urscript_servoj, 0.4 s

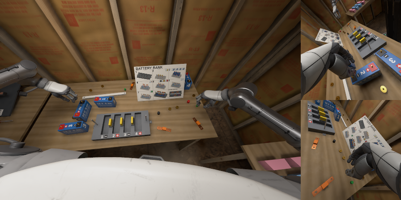R joints 13 65 -26 125 70 -58 -12, 507 -300 194, 0 0 -100, 55 83 0, 21, tips 15 32 134, 26 69 135, 7 70 135, -11 43 71. L joints 16 86 -29 86 126 -72 -91, 459 578 203, 0 0 -100, -14 99 0, 22, tips 15 -31 134, 25 -69 136, 7 -70 135, -11 -43 71. Torso joints 921. Base. Head 5 55. Camera 126 8 759, 57 5 -82, 9 -100 0
servoj([0.2238, 1.1333, -0.4555, 2.1855, 1.2298, -1.0043, -0.2112]) # right
rq_move(202) # right
set_thumb([0.015, 0.032, 0.134]) # right
set_index([0.026, 0.069, 0.135]) # right
set_middle([0.007, 0.070, 0.135]) # right
set_ring([-0.011, 0.043, 0.071]) # right
servoj([0.2720, 1.5009, -0.5050, 1.4978, 2.2024, -1.2625, -1.5847]) # left
rq_move(200) # left
set_thumb([0.015, -0.031, 0.134]) # left
set_index([0.025, -0.069, 0.136]) # left
set_middle([0.007, -0.070, 0.135]) # left
set_ring([-0.011, -0.043, 0.071]) # left
set_torso([0.921])
set_base([0.000, 0.000, 0.0000])
set_head([0.0929, 0.9614])

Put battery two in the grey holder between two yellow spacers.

rq_move(203) # right
set_thumb([0.016, 0.032, 0.134]) # right
set_ring([-0.011, 0.044, 0.071]) # right
servoj([0.2723, 1.4350, -0.5238, 1.4520, 2.1556, -1.2568, -1.6169]) # left
rq_move(155) # left
set_thumb([0.013, -0.021, 0.134]) # left
set_index([0.025, -0.081, 0.136]) # left
set_middle([0.007, -0.081, 0.135]) # left
set_base([0.000, 0.000, 0.0004])
set_head([0.0949, 0.9615])
